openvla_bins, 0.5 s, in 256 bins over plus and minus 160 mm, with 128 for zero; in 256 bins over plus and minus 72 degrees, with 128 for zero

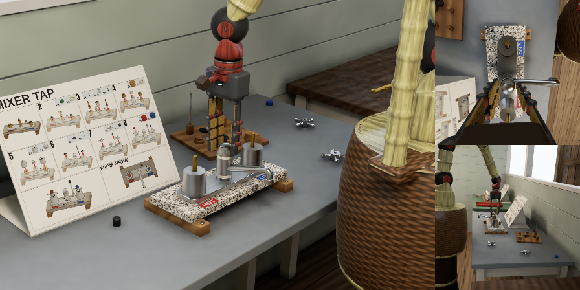R 17 -3 1668, -3 92 40, 76 28 -59, 41. Base. Camera 810, 4 -92 -40

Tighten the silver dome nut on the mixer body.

128 128 128 132 33 86 80 128 128 128
